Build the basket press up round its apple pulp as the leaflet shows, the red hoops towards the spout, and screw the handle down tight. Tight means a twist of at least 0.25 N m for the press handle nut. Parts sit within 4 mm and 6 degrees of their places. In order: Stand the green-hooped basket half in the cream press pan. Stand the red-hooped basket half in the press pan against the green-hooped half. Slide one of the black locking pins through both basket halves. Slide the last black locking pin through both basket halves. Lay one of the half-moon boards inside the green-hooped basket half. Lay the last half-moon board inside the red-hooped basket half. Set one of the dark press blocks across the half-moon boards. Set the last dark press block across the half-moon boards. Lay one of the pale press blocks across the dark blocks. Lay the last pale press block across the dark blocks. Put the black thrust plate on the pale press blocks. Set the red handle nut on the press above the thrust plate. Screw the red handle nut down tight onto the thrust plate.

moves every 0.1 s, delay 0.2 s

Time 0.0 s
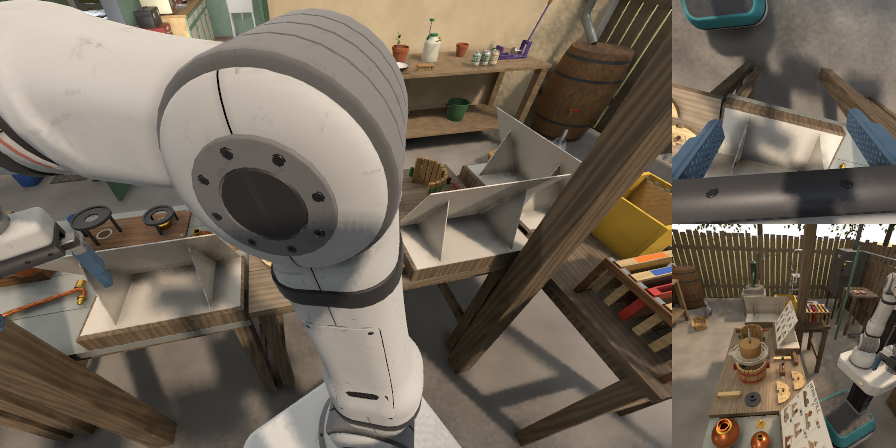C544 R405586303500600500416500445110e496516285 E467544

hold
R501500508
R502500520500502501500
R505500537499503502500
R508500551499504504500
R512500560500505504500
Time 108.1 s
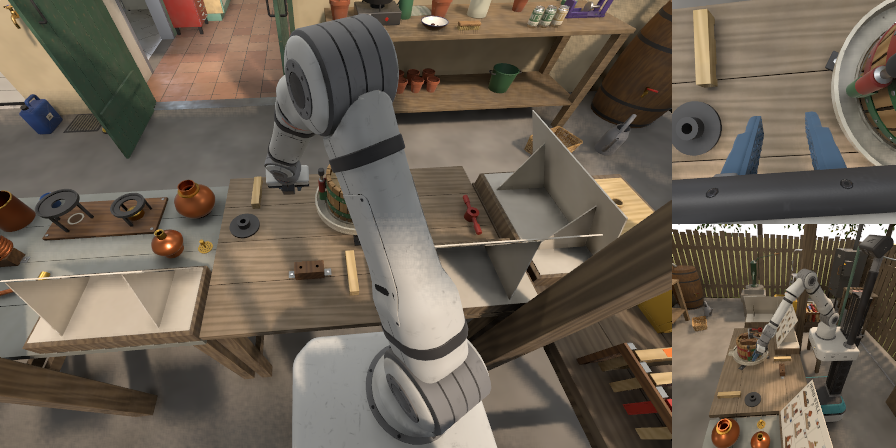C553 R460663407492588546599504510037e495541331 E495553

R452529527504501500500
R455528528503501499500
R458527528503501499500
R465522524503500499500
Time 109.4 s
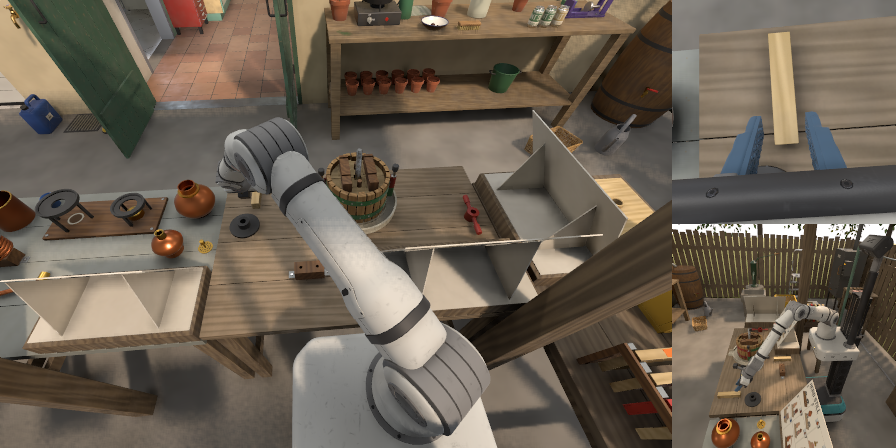C553 R425685426495584554600500509037e474574342 E495553

R499524515
R499524515
R500521514
R499519513
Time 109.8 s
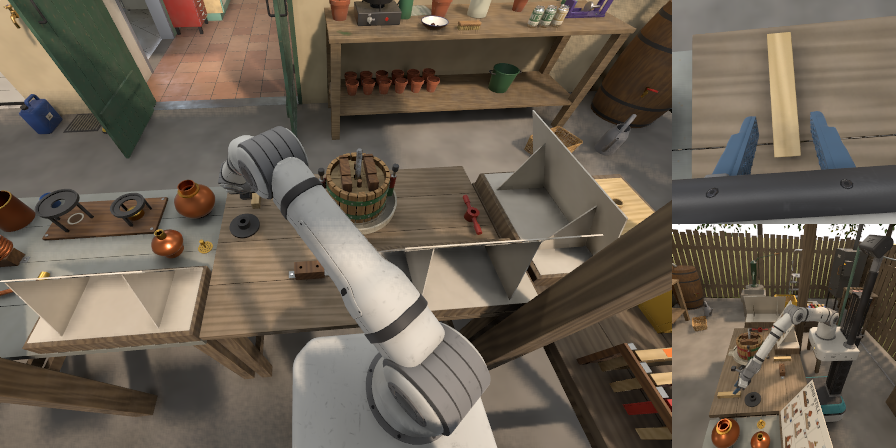C553 R425692431495584554600500509046e474583346 E495553

R499515510
R499511507
R500505504
hold
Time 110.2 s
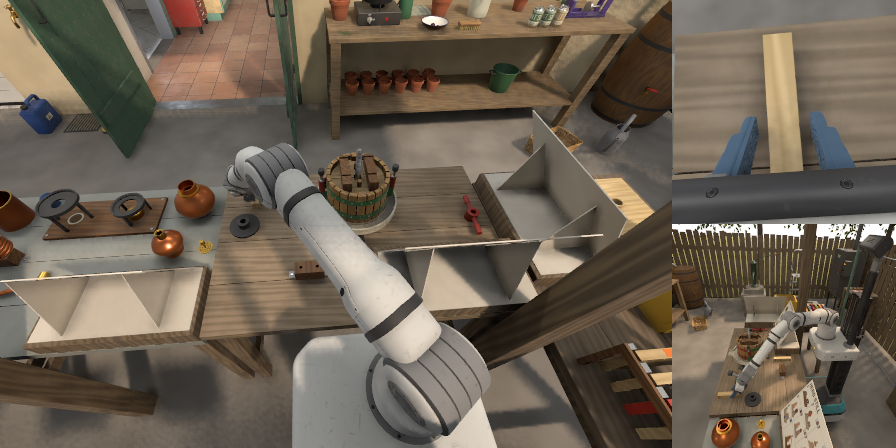C553 R424700436495584554600500509046e474592348 E495553

R500499500
hold
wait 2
R500500500500500500460
R500500500500500500460
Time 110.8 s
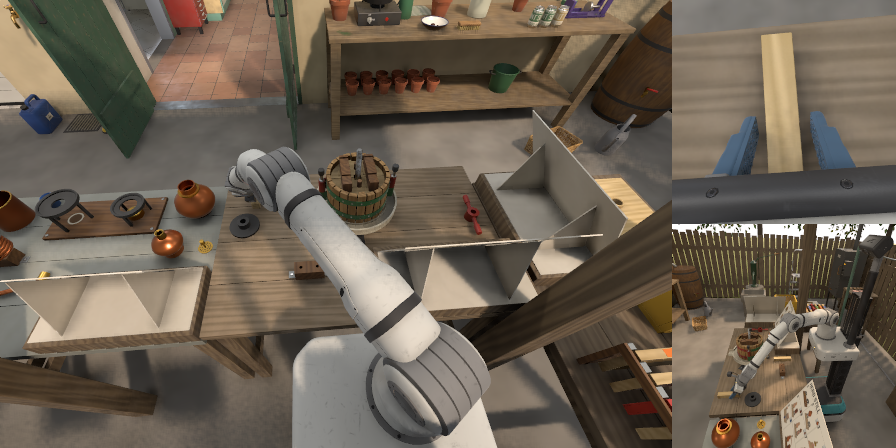C553 R424701436495584554600500509046e473593348 E495553

R500500500500500500460
R500499500500500500460
R500499499500500500465
hold
hold
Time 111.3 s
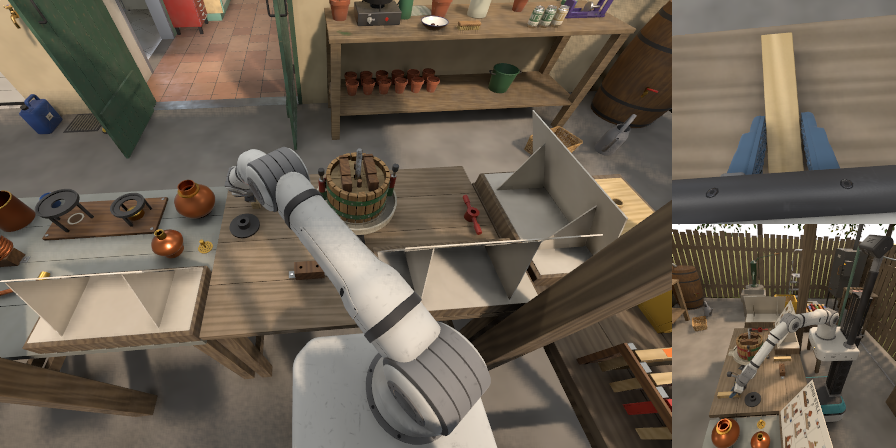C553 R424701436495584554600500509028e473593348 E495553

hold
R500493501
R501482501500501500500
R508473502500504500500
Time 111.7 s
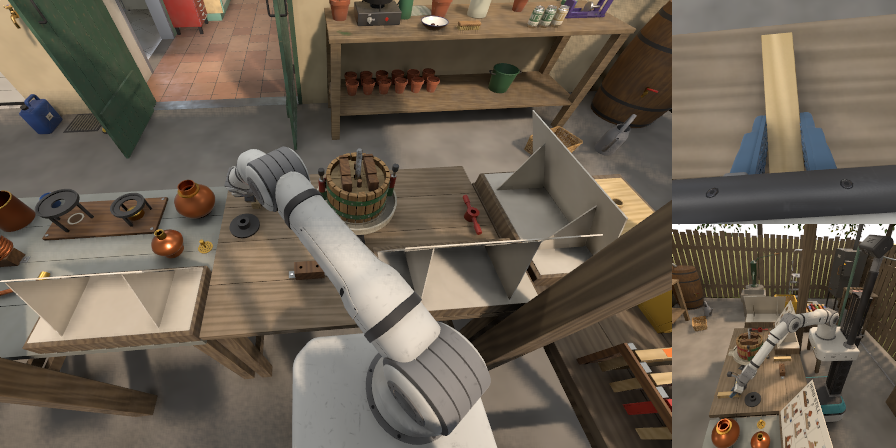C553 R424700436495584554600500509027e474592348 E495553

R519469505500509500500
R532467509500514500500
R543466511500519500500
R548465511500522500500
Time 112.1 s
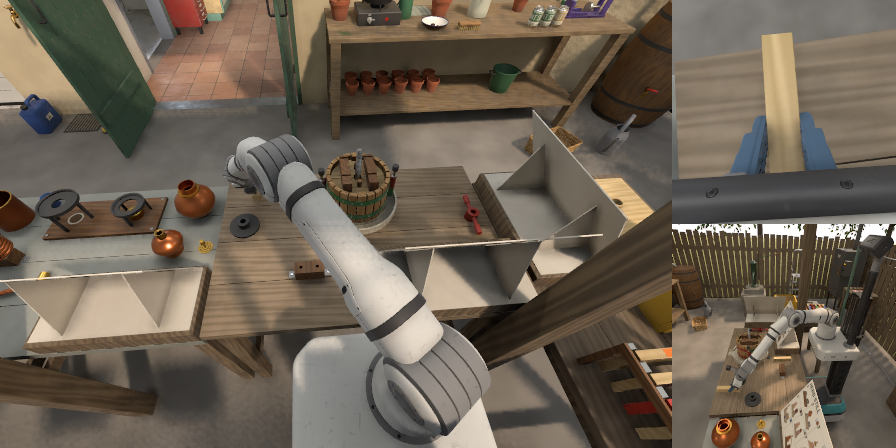C553 R432688439501584554600500497027e477582348 E495553

R550465510500523499500
R550464509500524499500
R551465507500524500500
R551464504500523500500
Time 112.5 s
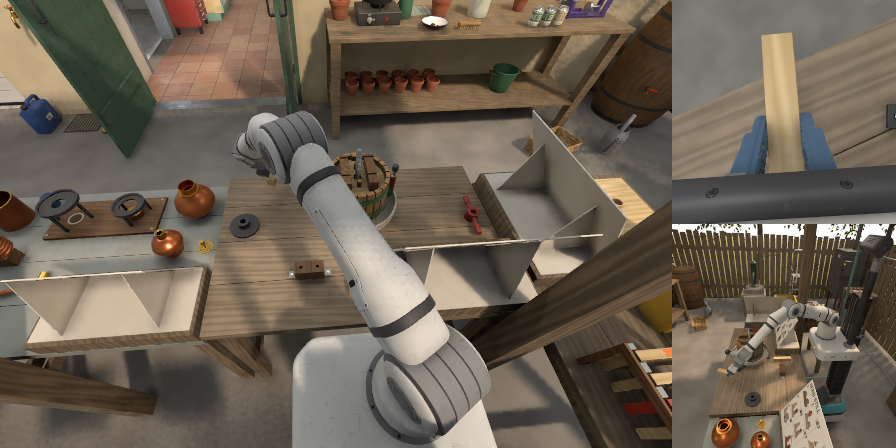C553 R452673443519584551594500465027e484572348 E495553

R551464502500524499500
R550464499500524499500
R550464496499524500500
R550464491499524500500
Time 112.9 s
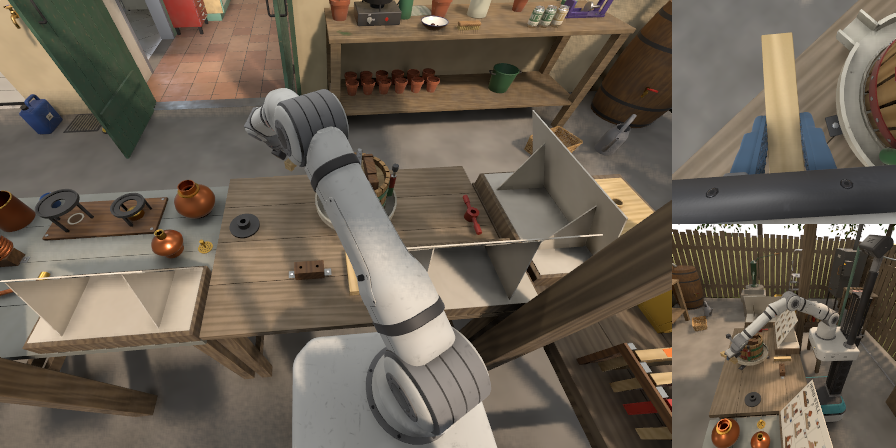C553 R473658444535584542577500436027e492564349 E495553

R549464487500523499500
R548465483500523499500
R548466481500524500500
R546469480500524500500
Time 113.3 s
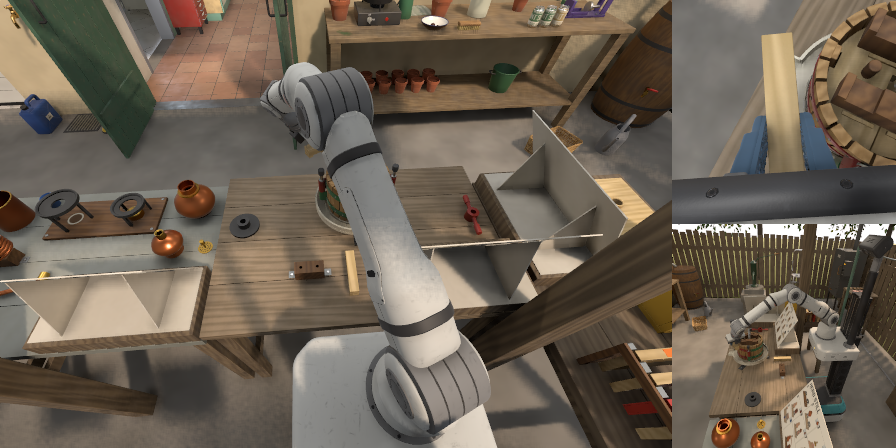C553 R493644440546584528552500415027e501555347 E495553

R542474481499523499500
R533485484499520499500
R521500490500516500500
R510514494500512500500
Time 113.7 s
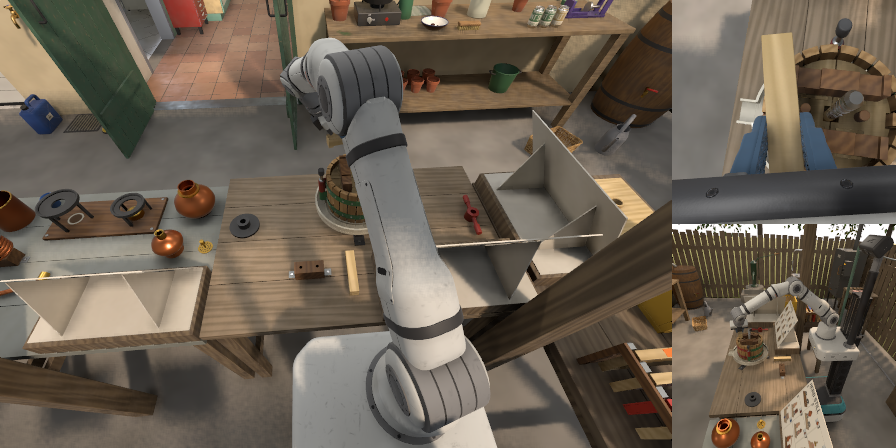C553 R510633433553584512522500402027e509548345 E495553

R503523495500508499500
R501525495500504499500
R500522495500502500500
R500516495
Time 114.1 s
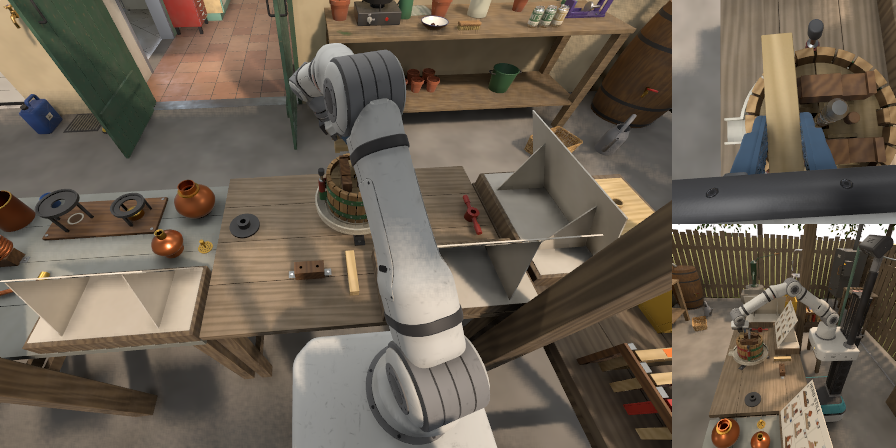C553 R513641430555584505510500400027e509552347 E495553

hold
hold
hold
hold
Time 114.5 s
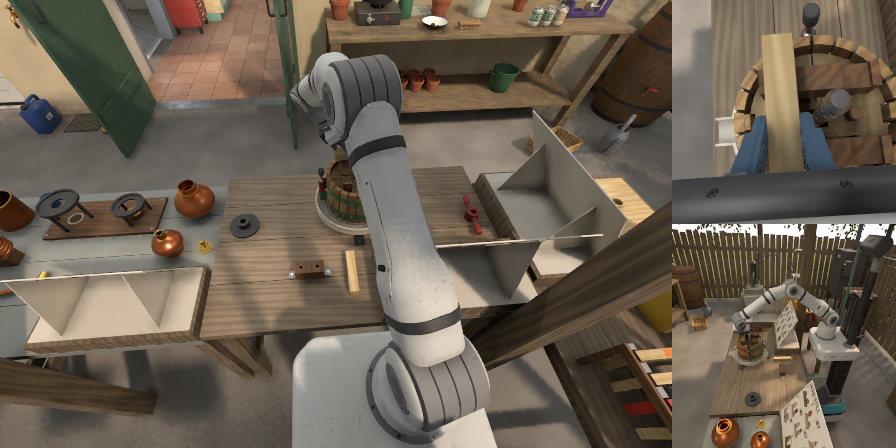C553 R513645429554584504509500400027e509553348 E495553

R500505500
R500509500
R500510500
R500508500
R500507499
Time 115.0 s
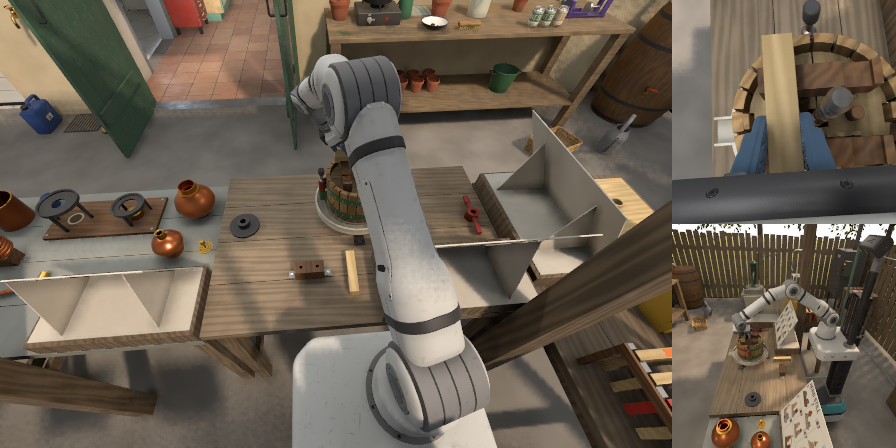C553 R513648429554584504509500400027e508554349 E495553

R500506500
R500504500
hold
hold
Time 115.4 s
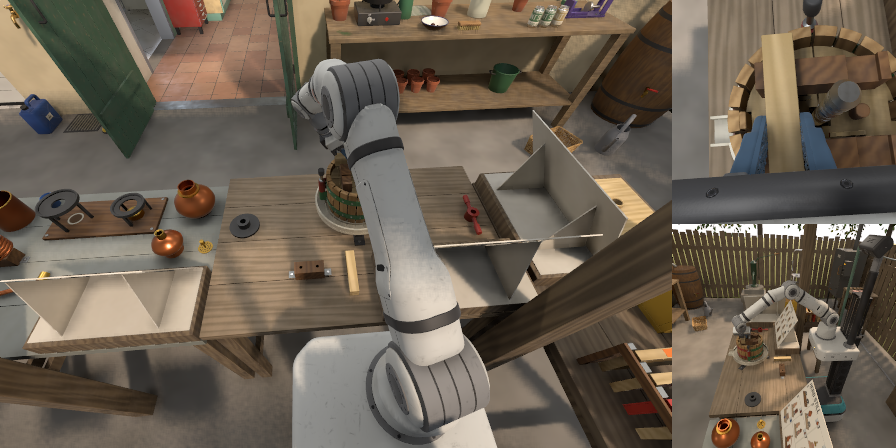C553 R513650429554584504509500400027e508555350 E495553

R500502500500500500510
hold
hold
hold
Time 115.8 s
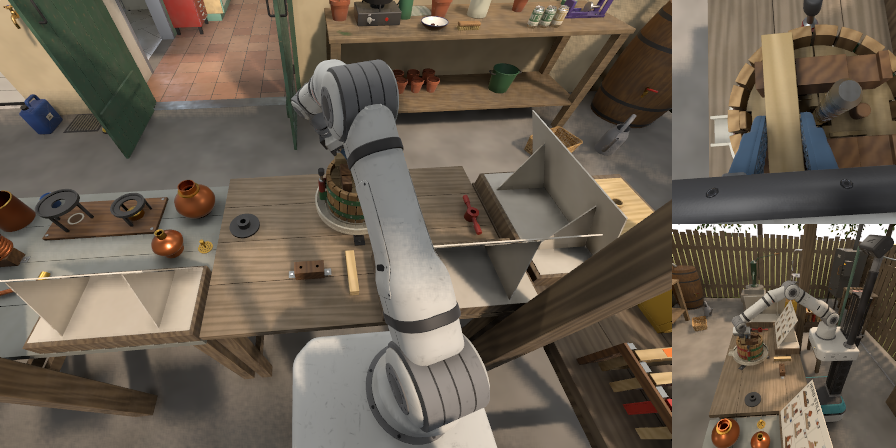C553 R513651429554584504509500400037e508556350 E495553

R497494499
R491485499
R485478498
R483475495501501501500
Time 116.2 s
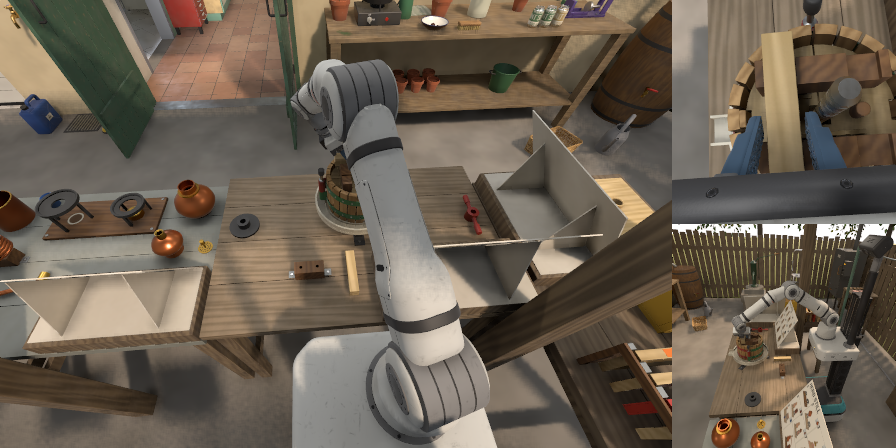C553 R512650429554584504509500400037e508555350 E495553

R484481487504505502500
R485491474509509503500
R485500459513515505500
R486504447516520508500
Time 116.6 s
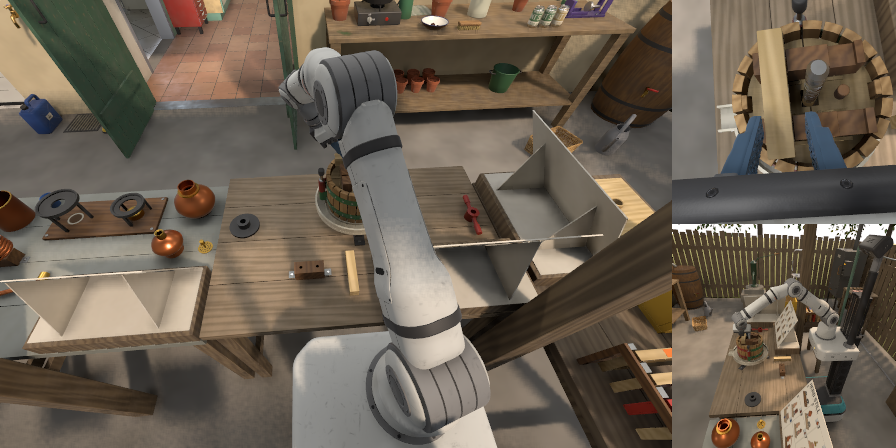C553 R504641423553585506502506400037e506548343 E495553

R489507439515524511500
R494508435512527512500
R502508435507529513500
R512508436502530513500
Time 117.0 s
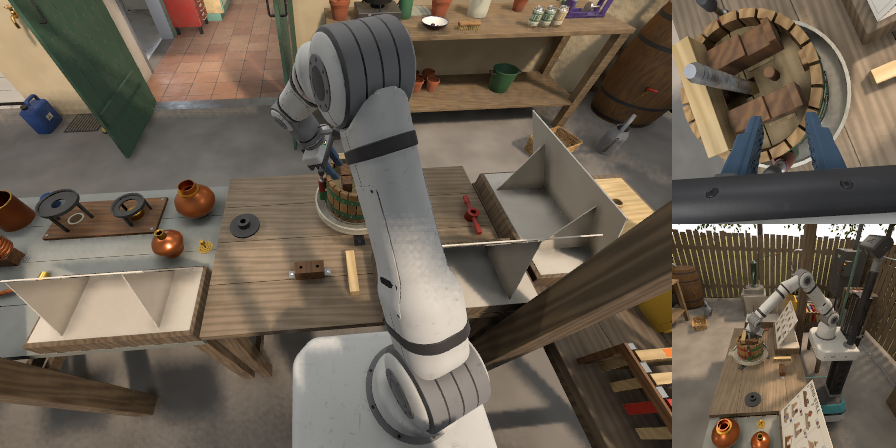C553 R500644399543590509468525409037e507534328 E495553

R519514440497531513500
R522524447493534512500
R519537458491535511500
R514550470492536509500
